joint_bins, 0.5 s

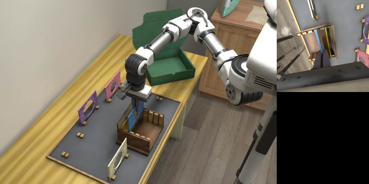R joints 40 104 -86 125 103 -86 -11, 598 154 180, 0 0 -100, 100 10 0, 4. Torso joints 675. Base. Camera 167 854 1052, 37 -62 -69, -85 -52 0

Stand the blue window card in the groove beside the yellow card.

125 117 105 132 106 141 132 0 128 128 128 128
